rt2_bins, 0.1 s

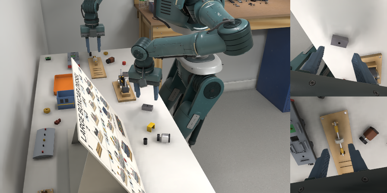R 418 -174 925, 0 1 -100, -100 -1 -1, 40. L 265 306 914, -13 -22 -97, 86 -51 0, 58. Base. Camera 506 1295 1485, -20 -85 -49, -97 23 0

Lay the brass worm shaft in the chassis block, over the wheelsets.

0 128 127 120 127 128 128 163 128 128 128 128 128 128 120 128 128 128
